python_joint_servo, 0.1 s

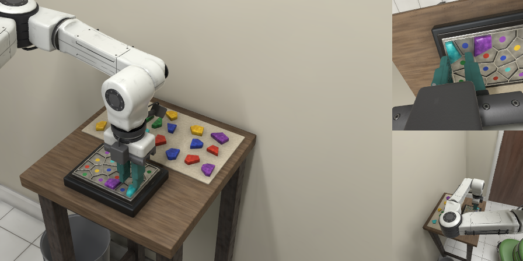R joints -3 88 96 121 -85 -86 85, 524 -291 67, 0 0 -100, 39 92 0, 23. Torso joints 395. Base. Camera -245 -476 836, 78 5 -63, 10 -99 4
arm.servo_j([-0.059, 1.541, 1.682, 2.117, -1.486, -1.495, 1.476])
arm.gripper.move(0.023)
torso.move(0.395)
base.move(0.000, 0.000, 0.000)

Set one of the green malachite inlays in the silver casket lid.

arm.servo_j([-0.137, 1.577, 1.674, 2.072, -1.525, -1.480, 1.610])
arm.gripper.move(0.051)
torso.move(0.393)
